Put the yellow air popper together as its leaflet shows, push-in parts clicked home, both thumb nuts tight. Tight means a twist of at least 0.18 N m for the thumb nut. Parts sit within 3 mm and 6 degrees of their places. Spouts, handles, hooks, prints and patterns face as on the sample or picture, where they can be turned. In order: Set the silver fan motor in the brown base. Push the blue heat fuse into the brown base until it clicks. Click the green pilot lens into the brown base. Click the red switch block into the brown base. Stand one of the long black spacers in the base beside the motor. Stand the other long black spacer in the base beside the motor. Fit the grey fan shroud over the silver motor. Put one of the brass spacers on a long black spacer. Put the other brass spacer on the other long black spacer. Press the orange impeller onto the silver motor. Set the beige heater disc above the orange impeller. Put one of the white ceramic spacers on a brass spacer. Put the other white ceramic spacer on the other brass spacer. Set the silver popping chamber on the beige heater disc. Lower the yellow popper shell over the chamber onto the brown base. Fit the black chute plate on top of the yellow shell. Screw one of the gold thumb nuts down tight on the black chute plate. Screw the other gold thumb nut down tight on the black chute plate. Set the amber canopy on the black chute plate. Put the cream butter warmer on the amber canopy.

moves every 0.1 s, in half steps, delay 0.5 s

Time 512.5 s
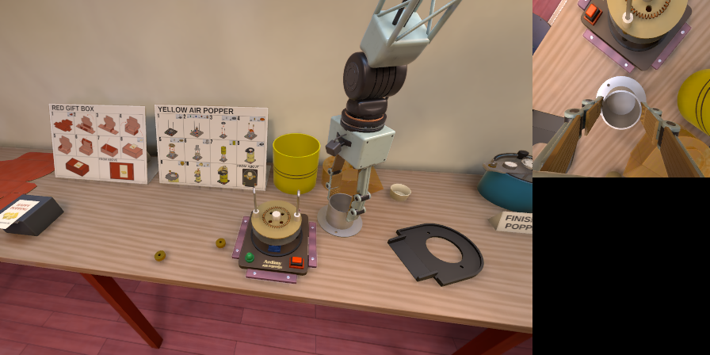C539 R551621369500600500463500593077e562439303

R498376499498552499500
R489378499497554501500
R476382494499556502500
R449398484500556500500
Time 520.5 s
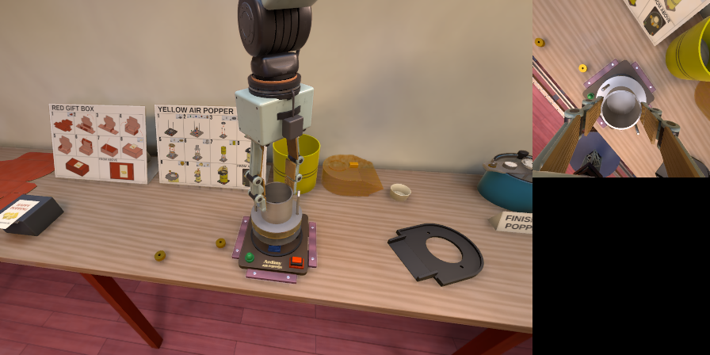C539 R504597355500600500581500559086e539427281

R503434499502504501500
R504418509503508504540
R511426538503510504540
R520456572504510502540
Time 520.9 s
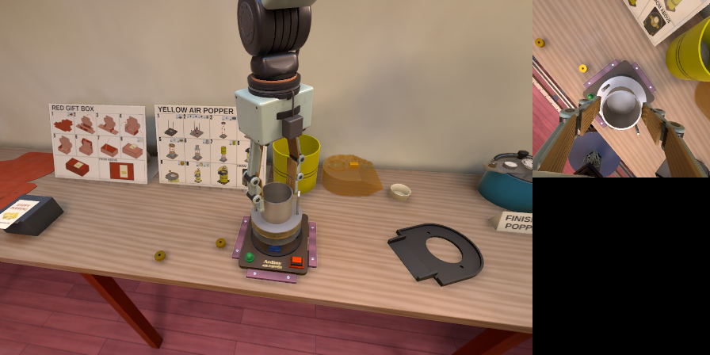C539 R503595355500600500581500559087e540427280

R528492597504512502540
R532516606505512503540
R533530611507512504540
R534530609507510504539
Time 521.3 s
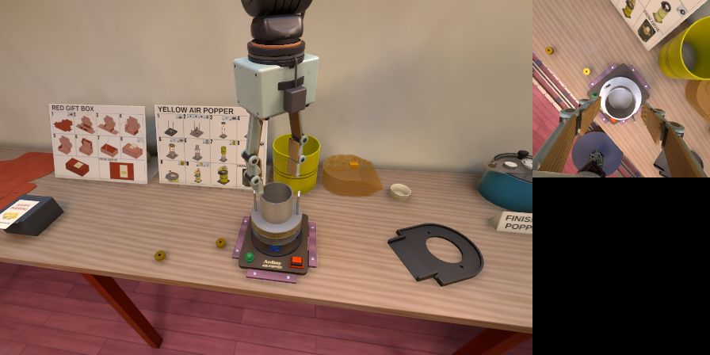C539 R505579360498600503584500555103e545421273

R534528609510512503500
R534530609511512501500
R532528606511512501500
R531530603510510503500
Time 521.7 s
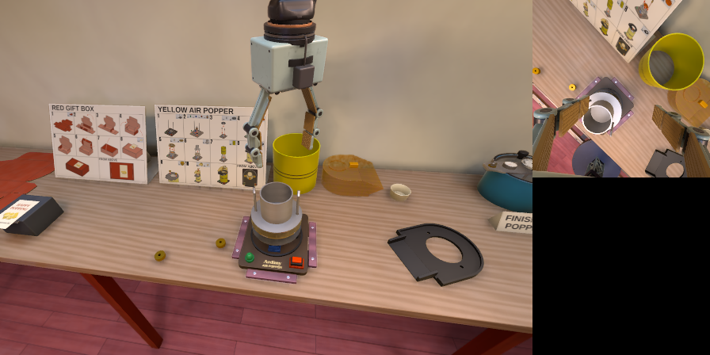C539 R511581379497600505588501548145e547428285

R526532587508508502500
R521530563509506500500
R511528538
R505522516
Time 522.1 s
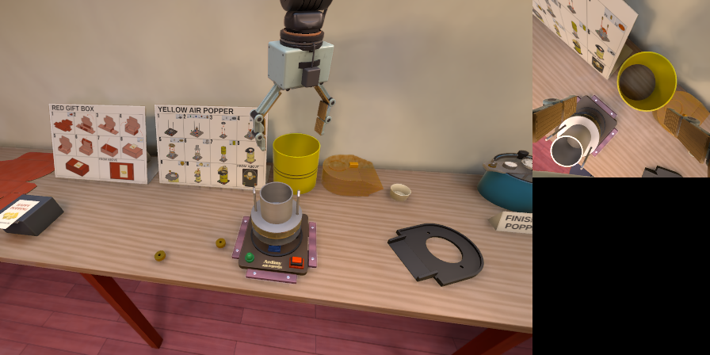C539 R518586402496600508591501541171e550439299

R502516505
hold
hold
hold
